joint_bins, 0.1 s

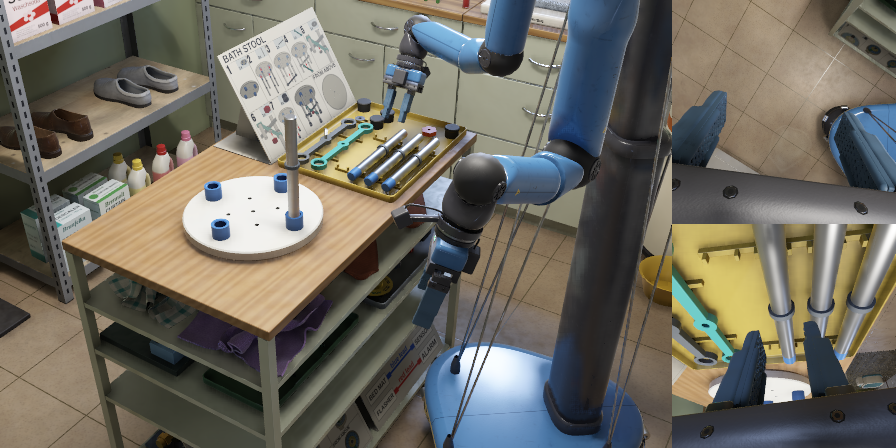R joints 65 0 88 27 -102 -120, 300 -447 104, 31 40 -86, -84 55 -4, 35. L joints 44 -3 118 11 -101 124, 379 449 231, 30 4 -95, -24 -96 -12, 94. Torso joints 842. Base. Camera 595 1431 1047, -6 -83 -56, -100 8 -1

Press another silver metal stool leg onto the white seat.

130 131 116 129 133 126 94 128 128 128 128 128 128 255 128 128 128 128
